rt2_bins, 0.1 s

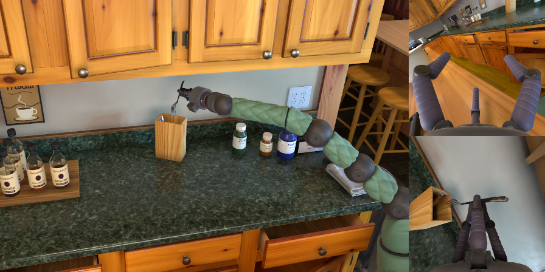R 62 -1068 338, -31 -93 -18, -6 -17 98, 12. L 486 69 135, 6 -100 -7, -99 -7 11, 102. Camera 1432 -213 1133, -75 -41 -53, -50 86 4

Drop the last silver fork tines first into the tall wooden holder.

0 127 127 116 133 127 128 255 128 128 128 128 128 128 0
